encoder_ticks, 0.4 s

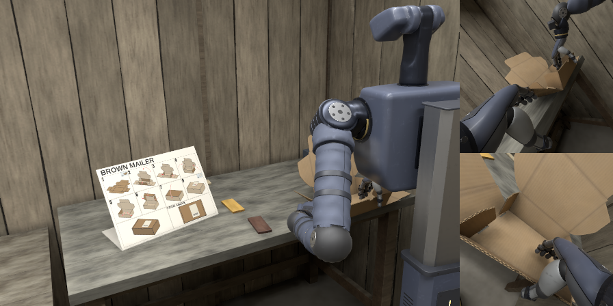R joints 0 30 -33 124 7 -73 30, 406 -135 844, 0 -1 -100, 97 25 -1, 78, tips 15 1 125, 21 93 126, 4 94 126, -13 95 122, -28 96 107. L joints -46 19 0 122 -83 26 90, 302 154 842, 47 -36 -80, -64 48 -60, 85, tips 15 3 124, 21 -97 125, 4 -97 125, -13 -97 122, -28 -97 106. Torso joints 768. Base. Camera -893 744 1522, 93 -22 -30, -24 -97 -4
2045,2390,1671,3462,2133,1217,2387,78,15,1,125,21,93,126,4,94,126,-13,95,122,-28,96,107,1530,2263,2054,3432,1105,2349,3070,85,15,3,124,21,-97,125,4,-97,125,-13,-97,122,-28,-97,106,768,0,0,2048

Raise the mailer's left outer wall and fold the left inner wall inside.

2044,2372,1659,3390,2114,1282,2383,80,15,-1,125,21,95,126,4,94,126,-13,95,122,-28,96,107,1531,2264,2053,3431,1104,2348,3072,85,15,3,124,21,-97,125,4,-98,125,-13,-97,122,-28,-98,106,768,0,0,2048
